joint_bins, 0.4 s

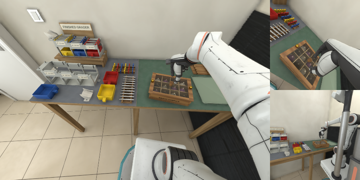R joints 3 -22 122 -11 51 -30, 501 0 189, 0 -12 -99, 98 17 -2, 26, tips 21 32 176, 22 99 178, 9 61 105, -13 57 94, -30 56 85. Torso joints 373. Base. Camera 16 169 614, 63 10 -77, 16 -99 0

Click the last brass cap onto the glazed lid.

175 149 128 178 112 59 42 128 132 127 128 125 127 128 128 127 127 128 127 128 128 127 128 128 128 128
